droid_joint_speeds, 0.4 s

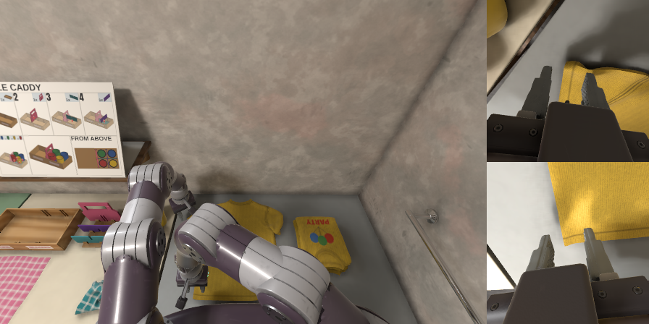R joints -59 57 20 87 17 16 41, 260 170 826, -6 5 -100, 3 -100 -5, 41. L joints 8 70 9 67 -1 33 25, 551 257 831, 1 1 -100, 52 -85 0, 41. Torso joints 787. Base. Camera 25 3 1667, 72 0 -70, 0 -100 0

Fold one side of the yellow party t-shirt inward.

[0.05, 0.10, 0.07, -0.15, 0.33, 0.03, -0.32, 0.56, -0.02, 0.08, 0.02, -0.04, 0.00, -0.06, 0.04, 0.56, 0.000, 0.000, 0.000, 0.000]
